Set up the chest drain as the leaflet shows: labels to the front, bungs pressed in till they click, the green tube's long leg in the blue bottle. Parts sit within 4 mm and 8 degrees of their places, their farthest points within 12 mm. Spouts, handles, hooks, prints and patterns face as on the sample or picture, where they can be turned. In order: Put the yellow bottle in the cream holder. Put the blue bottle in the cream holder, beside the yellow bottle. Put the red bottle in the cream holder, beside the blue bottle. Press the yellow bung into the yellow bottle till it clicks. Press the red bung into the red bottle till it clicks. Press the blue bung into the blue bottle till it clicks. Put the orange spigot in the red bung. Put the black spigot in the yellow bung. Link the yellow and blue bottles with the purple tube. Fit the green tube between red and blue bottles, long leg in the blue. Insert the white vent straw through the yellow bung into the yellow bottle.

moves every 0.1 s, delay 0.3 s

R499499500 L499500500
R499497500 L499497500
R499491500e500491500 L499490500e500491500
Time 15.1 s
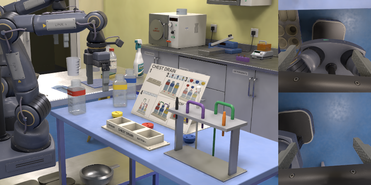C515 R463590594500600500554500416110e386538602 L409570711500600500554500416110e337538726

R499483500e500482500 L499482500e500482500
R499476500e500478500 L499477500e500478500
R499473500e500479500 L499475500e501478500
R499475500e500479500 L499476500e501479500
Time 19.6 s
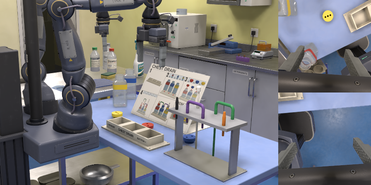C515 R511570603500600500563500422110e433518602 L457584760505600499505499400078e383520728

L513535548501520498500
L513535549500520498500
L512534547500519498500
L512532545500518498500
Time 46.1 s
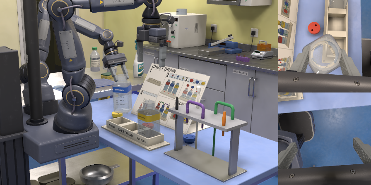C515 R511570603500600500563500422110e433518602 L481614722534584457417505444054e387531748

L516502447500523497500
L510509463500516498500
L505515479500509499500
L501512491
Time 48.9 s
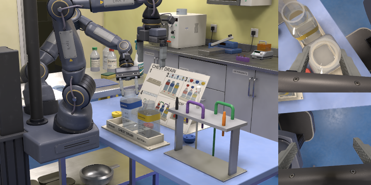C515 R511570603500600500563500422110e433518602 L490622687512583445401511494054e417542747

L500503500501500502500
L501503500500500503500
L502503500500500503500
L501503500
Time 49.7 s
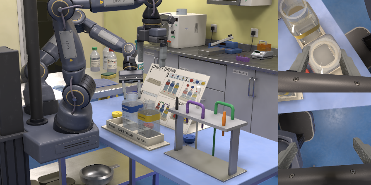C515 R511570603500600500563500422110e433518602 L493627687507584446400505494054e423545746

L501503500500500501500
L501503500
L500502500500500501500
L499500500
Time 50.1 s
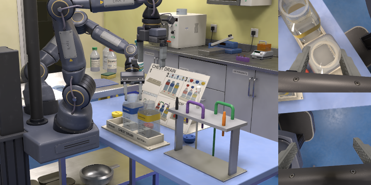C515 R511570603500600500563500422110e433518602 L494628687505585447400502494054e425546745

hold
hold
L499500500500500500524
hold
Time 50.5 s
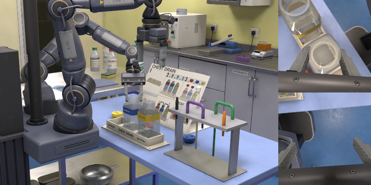C515 R511570603500600500563500422110e433518602 L494629686503585447400501495054e427547745

hold
hold
hold
hold
L498492500
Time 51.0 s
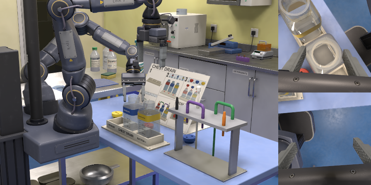C515 R511570603500600500563500422110e433518602 L495630686503585447400500495071e427547745

L498477500
L492466507501499500500
L481461519503498500500
L469470532504496501500
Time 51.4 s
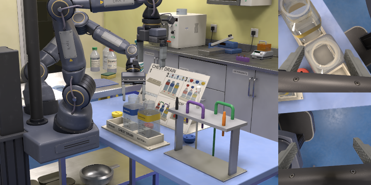C515 R511570603500600500563500422110e433518602 L494627687503585447400500495078e426547745

L459485542506495501500
L455499547507495501500
L454503549507495502500
L454504549507494502500
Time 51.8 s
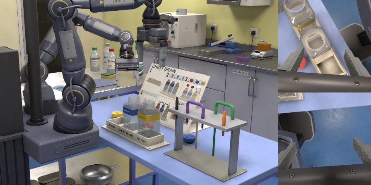C515 R511570603500600500563500422110e433518602 L485614697505587451401500490078e413538745

L453505549508494502500
L454504547508495502500
L453504549508495503500
L453504548507494503500
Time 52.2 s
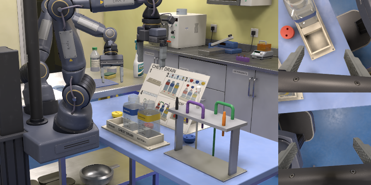C515 R511570603500600500563500422110e433518602 L466615718508592461402500481078e392530746

L454504548507494502500
L454504549507495502500
L454504548508495503500
L455504547508494503500
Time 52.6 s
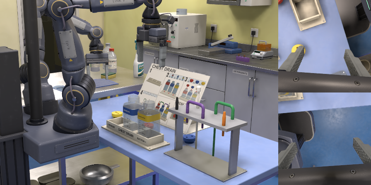C515 R511570603500600500563500422110e433518602 L446617740507596472404500473078e376526740

L455504547507494503500
L459503544507495503500
L466502536506496502500
L477501524504497501500
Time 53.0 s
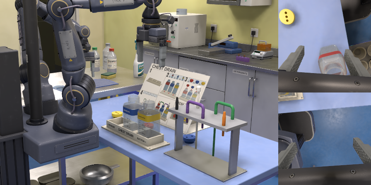C515 R510570603500600500563500422110e433518602 L427619761506598483406500465078e367523733

L489501511502499501500
L497500502
hold
hold
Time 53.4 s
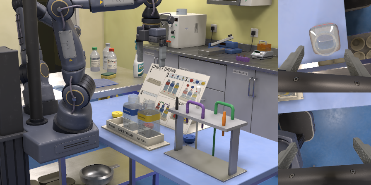C515 R510570603500600500563500422110e433518602 L414620775505599490409500459078e364523731

hold
hold
L501500498
hold
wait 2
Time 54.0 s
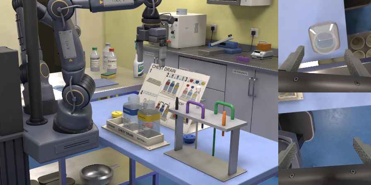C515 R510570603500600500563500422110e433518602 L414620775504599491408500460078e364523731

L500508498
L501516496
L501520495
L501519495
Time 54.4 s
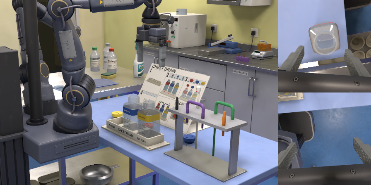C515 R510570603500600500563500422110e433518602 L415620774504599491408500460078e364523731

L501518495
L501516496
L501510498
L500503499
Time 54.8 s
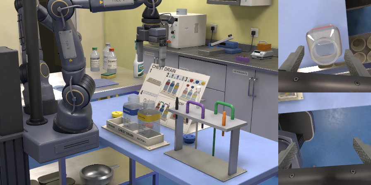C515 R510570603500600500563500422110e433518602 L415629772504599491408500460078e366524735

hold
L499499499
hold
hold
hold
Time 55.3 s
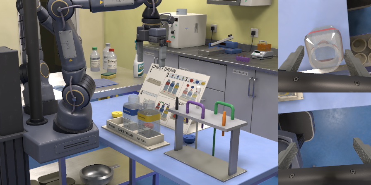C515 R510570603500600500563500422110e433518602 L416632772504599491408500460078e367525737

L499499500
hold
hold
hold
L499500499500500500470
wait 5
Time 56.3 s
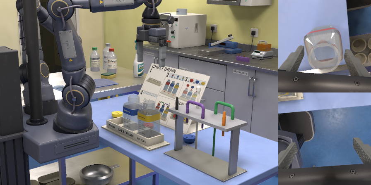C515 R510570603500600500563500422110e433518602 L415632772504599491408500460076e367525737

L500495500
L500488500
L499481499
L499477499
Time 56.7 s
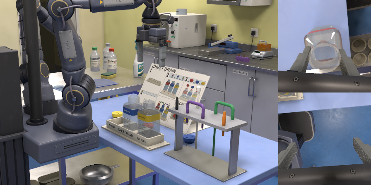C515 R510570603500600500563500422110e433518602 L415632772504599491408500460053e367525737

L500481499
hold
L499498500
L499499500
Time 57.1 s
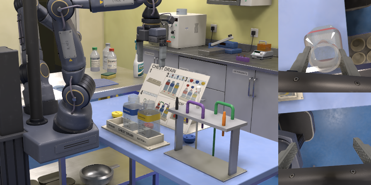C515 R510570603500600500563500422110e433518602 L415627772504599491408500460053e365524733

hold
L505498494
L514496484
L524495473
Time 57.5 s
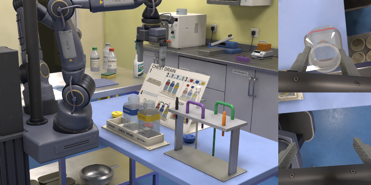C515 R510570603500600500563500422110e433518602 L415624772504599491408500460053e365523732

L533493464
L538492460500500499500
L541492456
L540493457
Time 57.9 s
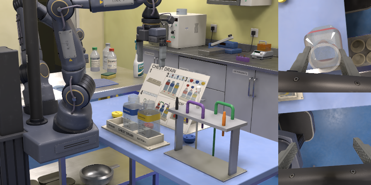C515 R510570603500600500563500422110e433518602 L421623766504600491408500460053e365523731

L541492456499501498500
L542492456
L541492457500500497500
L541492457500500497500
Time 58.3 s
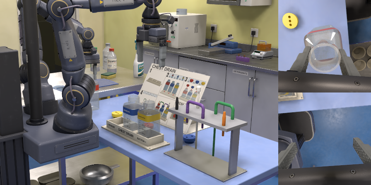C515 R510570603500600500563500422110e433518602 L438620748504600491408500460053e370523733

L541492456499500496500
L540494458499500496500
L537497460499500496500
L528504469499500497500
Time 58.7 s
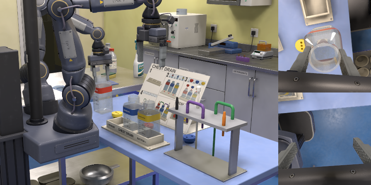C515 R511570603500600500563500422110e433518602 L456617728508599491408503461053e381524737

L518512481
L508512491500500498500
L501506497
hold
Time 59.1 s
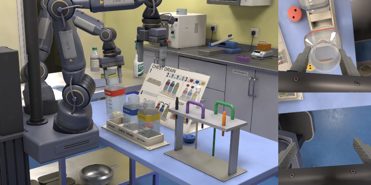C515 R511570603500600500563500422110e433518602 L472616711512599490408507461053e396526738

hold
L499499501
hold
hold
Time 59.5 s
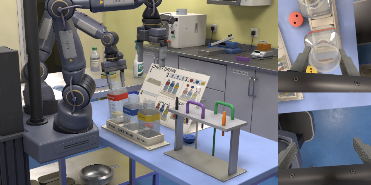C515 R511570603500600500563500422110e433518602 L474620709514598490409509461053e399527738

hold
L499499501
hold
hold
hold
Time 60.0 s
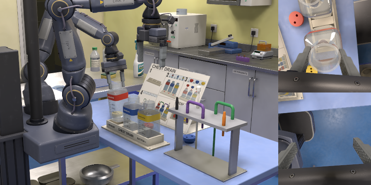C515 R511570603500600500563500422110e433518602 L474620709514598490409509461053e399527738

L498500499
L498502499
L498503499
L497503499
L495502500
L494501500
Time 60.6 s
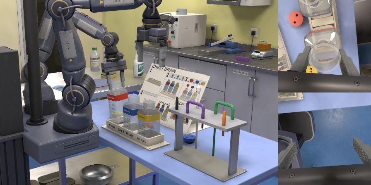C515 R511570603500600500563500422110e433518602 L474621709514598490409509460053e400528738

L495502500
L497503500
L499504501501500502500
L500504500
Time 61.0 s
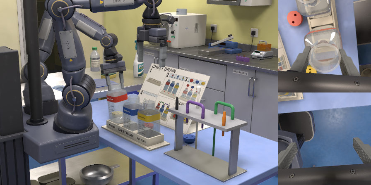C515 R511570603500600500563500422110e433518602 L473622709514598489409509460053e399527738

L500504500500500503500
L500503500500500503500
L501503500
L501504499500500503500
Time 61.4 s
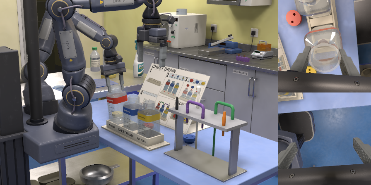C515 R511570603500600500563500422110e433518602 L473624709514599490409509461053e400528738

L501504499
L501503499501501502500
L501502499500501502500
L501503500500500503500
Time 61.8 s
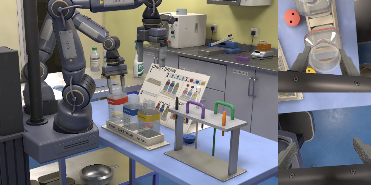C515 R511570603500600500563500422110e433518602 L474626709511599490408506460053e404529739

L501503500
L501503499500500502500
L502503499500500502500
L502503499500500502500
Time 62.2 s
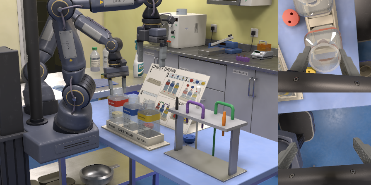C515 R511570603500600500563500422110e433518602 L476627709508599490408503461053e407531739

L501503500
L500503500
L500502500500500500500
hold
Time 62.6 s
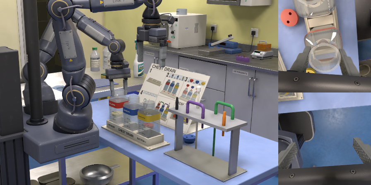C515 R511570603500600500563500422110e433518602 L477629709505599491408500461053e410532739

hold
hold
L499501500500500500527
hold
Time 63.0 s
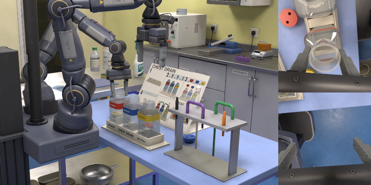C515 R511570603500600500563500422110e433518602 L477630709504599491408500461053e412533739

hold
hold
hold
hold
hold
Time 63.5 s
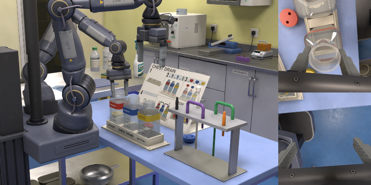C515 R511570603500600500563500422110e433518602 L477630709503600491408500461053e412533739

hold
L498492500
L498479500
L498470507
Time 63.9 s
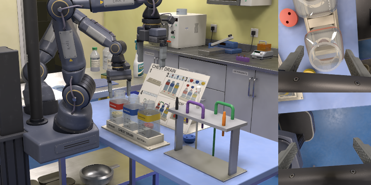C515 R511570603500600500563500422110e433518602 L477631709504599491408500461080e412533739

L496470520501500500500
L494485534502500500500
L493509543502500501500
L492529545502500501500
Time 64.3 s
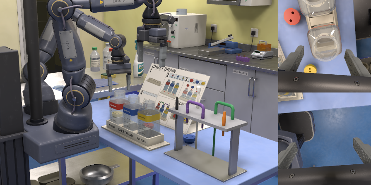C515 R511570603500600500563500422110e433518602 L477622711504600491408500461080e408531738

L493538544503500501500
L493541539503499501500
L494543536503499501500
L493545535e512521520
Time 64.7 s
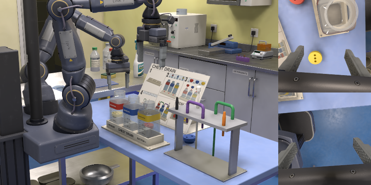C515 R511570603500600500563500422110e433518602 L475628730503600494408500461080e404532743

L494543532502500501500e511522520
L495539528503500501500
L496532523
L497521515
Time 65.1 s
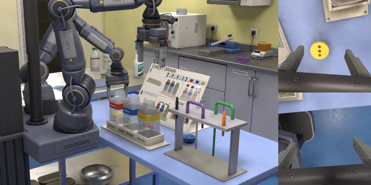C515 R511570603500600500563500422110e433518602 L472647745501600497408499460080e409540751

L498508506
hold
hold
hold
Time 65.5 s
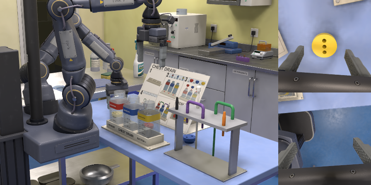C515 R511570603500600500563500422110e433518602 L471659754500600499408500460080e413548756

hold
hold
L499499498
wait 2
L499499500
hold
